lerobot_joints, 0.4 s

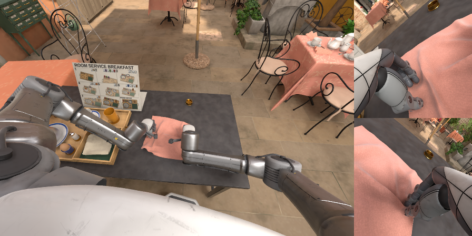R joints 39 18 -86 96 0 -77 91, 503 62 838, 2 0 -100, 99 14 2, 0, tips 17 41 136, 26 55 136, 9 54 137, -11 46 60. L joints 50 60 -113 113 -6 -59 125, 488 272 836, 0 0 -100, -99 -11 0, 30, tips 14 -24 135, 25 -70 136, 7 -70 135, -11 -44 71. Torso joints 886. Base. Head 14 54. Camera 123 19 1575, 56 14 -81, 25 -97 0
{"right_j1.pos": 38.6, "right_j2.pos": 17.6, "right_j3.pos": -86.3, "right_j4.pos": 95.7, "right_j5.pos": -0.5, "right_j6.pos": -77.0, "right_j7.pos": 90.6, "right_grip.pos": 0, "right_thumb_x.pos": 16.8, "right_thumb_y.pos": 40.7, "right_thumb_z.pos": 135.8, "right_index_x.pos": 25.7, "right_index_y.pos": 54.9, "right_index_z.pos": 135.9, "right_middle_x.pos": 9.1, "right_middle_y.pos": 53.8, "right_middle_z.pos": 136.5, "right_ring_x.pos": -10.8, "right_ring_y.pos": 46.2, "right_ring_z.pos": 60.5, "left_j1.pos": 50.3, "left_j2.pos": 59.9, "left_j3.pos": -112.6, "left_j4.pos": 112.6, "left_j5.pos": -6.4, "left_j6.pos": -59.1, "left_j7.pos": 124.5, "left_grip.pos": 29, "left_thumb_x.pos": 14.1, "left_thumb_y.pos": -23.6, "left_thumb_z.pos": 135.1, "left_index_x.pos": 25.5, "left_index_y.pos": -70.0, "left_index_z.pos": 135.6, "left_middle_x.pos": 7.0, "left_middle_y.pos": -70.5, "left_middle_z.pos": 135.4, "left_ring_x.pos": -10.7, "left_ring_y.pos": -43.6, "left_ring_z.pos": 71.0, "t1.pos": 885.9, "forward.pos": 0.0, "left.pos": 0.0, "turn_left.pos": 0.0, "pan.pos": 14.4, "tilt.pos": 54.4}

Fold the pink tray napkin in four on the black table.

{"right_j1.pos": 38.5, "right_j2.pos": 17.5, "right_j3.pos": -86.4, "right_j4.pos": 95.4, "right_j5.pos": -0.5, "right_j6.pos": -76.7, "right_j7.pos": 90.7, "right_grip.pos": 0, "right_thumb_x.pos": 20.7, "right_thumb_y.pos": 69.1, "right_thumb_z.pos": 124.5, "right_index_x.pos": 22.2, "right_index_y.pos": 42.6, "right_index_z.pos": 131.2, "right_middle_x.pos": 5.1, "right_middle_y.pos": 39.7, "right_middle_z.pos": 129.4, "right_ring_x.pos": -10.8, "right_ring_y.pos": 45.7, "right_ring_z.pos": 60.4, "left_j1.pos": 50.0, "left_j2.pos": 59.5, "left_j3.pos": -112.6, "left_j4.pos": 112.0, "left_j5.pos": -6.8, "left_j6.pos": -59.2, "left_j7.pos": 124.7, "left_grip.pos": 0, "left_thumb_x.pos": 16.6, "left_thumb_y.pos": -48.6, "left_thumb_z.pos": 128.6, "left_index_x.pos": 24.5, "left_index_y.pos": -59.2, "left_index_z.pos": 132.4, "left_middle_x.pos": 6.0, "left_middle_y.pos": -59.7, "left_middle_z.pos": 131.2, "left_ring_x.pos": -10.7, "left_ring_y.pos": -43.6, "left_ring_z.pos": 68.0, "t1.pos": 885.3, "forward.pos": 0.0, "left.pos": -0.2, "turn_left.pos": 0.0, "pan.pos": 14.3, "tilt.pos": 54.4}
